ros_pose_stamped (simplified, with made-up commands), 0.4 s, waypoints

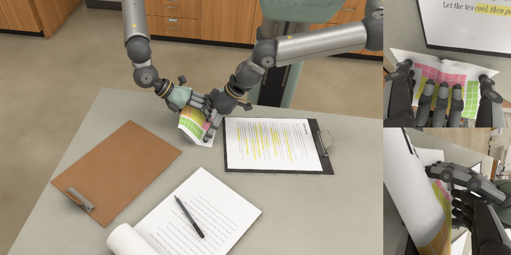R 469 -273 32, -1 78 -62, 0 62 78, 17, tips 0 -18 145, 23 16 147, 0 16 146, -23 16 146. L 473 -261 21, 0 -48 -88, 99 13 -7, 126, tips 0 75 145, 23 -75 147, 0 -74 147, -23 -74 147. Camera 1222 -184 781, -68 -12 -73, -17 99 0
right_pose: {position: {x: 0.4688, y: -0.2727, z: 0.0325}, orientation: {x: 0.003, y: -0.901, z: -0.435, w: 0.004}}
right_gripper: {position: 0.0169}
right_thumb: {thumb_x: 0.0000, thumb_y: -0.0181, thumb_z: 0.1448}
right_index: {index_x: 0.0230, index_y: 0.0164, index_z: 0.1467}
right_middle: {middle_x: 0.0000, middle_y: 0.0165, middle_z: 0.1462}
right_ring: {ring_x: -0.0230, ring_y: 0.0156, ring_z: 0.1465}
left_pose: {position: {x: 0.4732, y: -0.2614, z: 0.0210}, orientation: {x: 0.632, y: 0.734, z: -0.187, w: 0.161}}
left_gripper: {position: 0.1261}
left_thumb: {thumb_x: 0.0000, thumb_y: 0.0752, thumb_z: 0.1451}
left_index: {index_x: 0.0230, index_y: -0.0751, index_z: 0.1466}
left_middle: {middle_x: 0.0000, middle_y: -0.0740, middle_z: 0.1466}
left_ring: {ring_x: -0.0230, ring_y: -0.0744, ring_z: 0.1469}

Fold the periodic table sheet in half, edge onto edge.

right_pose: {position: {x: 0.4689, y: -0.2728, z: 0.0324}, orientation: {x: 0.003, y: -0.901, z: -0.435, w: 0.004}}
right_gripper: {position: 0.0166}
right_thumb: {thumb_x: 0.0000, thumb_y: -0.0178, thumb_z: 0.1445}
right_index: {index_x: 0.0230, index_y: 0.0157, index_z: 0.1469}
right_middle: {middle_x: 0.0000, middle_y: 0.0171, middle_z: 0.1465}
right_ring: {ring_x: -0.0230, ring_y: 0.0156, ring_z: 0.1467}
left_pose: {position: {x: 0.4729, y: -0.2585, z: 0.0202}, orientation: {x: 0.631, y: 0.736, z: -0.190, w: 0.156}}
left_thumb: {thumb_x: 0.0000, thumb_y: 0.0745, thumb_z: 0.1456}
left_index: {index_x: 0.0230, index_y: -0.0730, index_z: 0.1466}
left_ring: {ring_x: -0.0230, ring_y: -0.0742, ring_z: 0.1470}
